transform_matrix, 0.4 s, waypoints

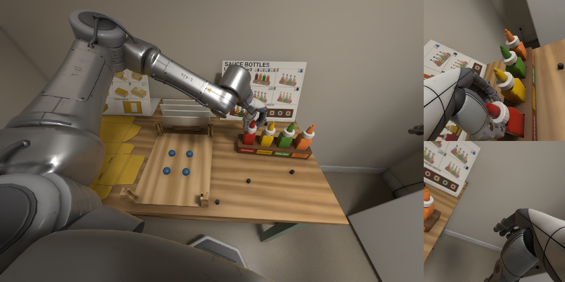R 538 -439 247, 0 0 -100, 100 0 0, 104, tips 9 -10 133, 25 112 135, 6 113 135, -11 113 131. L 590 12 133, -1 1 -100, -74 67 1, 34, tips 14 -24 134, 26 -74 135, 7 -75 135, -11 -45 64. Base. Camera 129 25 533, 62 22 -75, 33 -94 0
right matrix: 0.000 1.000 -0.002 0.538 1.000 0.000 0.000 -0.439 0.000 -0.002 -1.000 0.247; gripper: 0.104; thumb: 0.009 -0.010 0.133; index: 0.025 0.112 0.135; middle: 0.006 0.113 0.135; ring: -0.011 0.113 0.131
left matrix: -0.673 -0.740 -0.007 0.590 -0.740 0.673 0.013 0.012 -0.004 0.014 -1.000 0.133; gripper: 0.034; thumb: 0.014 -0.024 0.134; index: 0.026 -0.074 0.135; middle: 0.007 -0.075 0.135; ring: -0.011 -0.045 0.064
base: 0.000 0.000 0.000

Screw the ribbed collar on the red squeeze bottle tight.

right matrix: 0.000 1.000 -0.001 0.538 1.000 0.000 -0.001 -0.440 -0.001 -0.001 -1.000 0.247; middle: 0.007 0.113 0.135
left matrix: -0.979 -0.202 -0.003 0.592 -0.202 0.979 0.007 0.012 0.001 0.007 -1.000 0.133; gripper: 0.019; thumb: 0.016 -0.045 0.129; index: 0.024 -0.064 0.133; middle: 0.007 -0.065 0.132; ring: -0.011 -0.046 0.061
